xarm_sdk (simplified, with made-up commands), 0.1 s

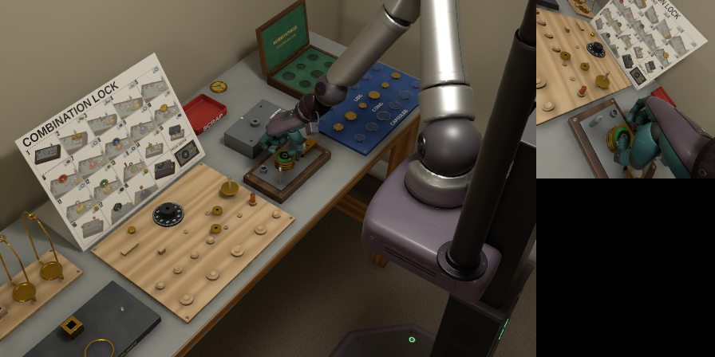R 486 -60 66, -3 0 -100, 91 42 -3, 17, tips 17 25 107, 17 69 108, 6 43 74, -10 40 65, -21 39 59. Base. Camera -231 985 1272, 41 -57 -71, -81 -59 0
arm.set_servo_cartesian([485.7, -59.5, 66.2, -178.3, -0.6, 115.1])
arm.set_gripper_position(148)
arm.move_thumb(17.0, 24.5, 106.7)
arm.move_index(17.3, 69.2, 108.2)
arm.move_middle(6.2, 43.2, 73.9)
arm.move_ring(-9.7, 40.3, 65.2)
arm.move_little(-21.0, 38.6, 58.6)
base.move(0.0, 0.0, 0.0)

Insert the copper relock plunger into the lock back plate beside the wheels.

arm.set_servo_cartesian([483.5, -10.9, 80.6, -179.1, -0.3, 115.0])
arm.set_gripper_position(149)
arm.move_thumb(17.0, 24.2, 106.7)
arm.move_index(17.1, 69.3, 108.2)
arm.move_middle(6.2, 43.2, 74.0)
arm.move_ring(-9.7, 40.4, 65.6)
arm.move_little(-21.0, 39.5, 59.5)
base.move(-0.1, 0.0, 0.0)
